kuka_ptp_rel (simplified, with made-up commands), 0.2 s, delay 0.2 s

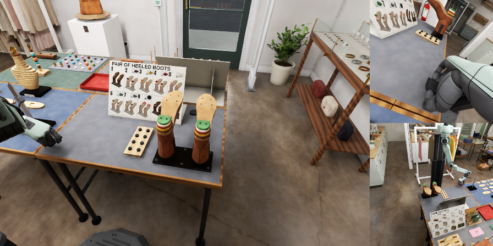R joints -65 18 62 -24 -109 155, 347 325 37, 17 1 -98, 2 -100 -1, 23, tips 22 27 129, 22 84 130, 8 54 76, -13 51 67. Torso joints 800. Base. Camera -103 -450 714, 73 21 -65, 29 -96 1

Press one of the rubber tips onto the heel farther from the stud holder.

PTP_REL {A1 4.25, A2 -5.89, A3 10.24, A4 -3.83, A5 1.18, A6 -12.88}
GRIP(7.2)
